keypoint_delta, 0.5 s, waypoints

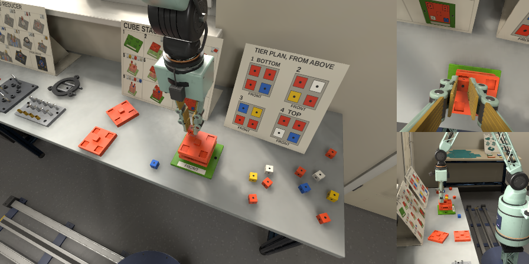R -43 504 391, 0 100 0, 93 0 -38, 21. Camera 619, -3 81 59, 100 4 0

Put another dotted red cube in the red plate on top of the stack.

R501515501508500497493500503
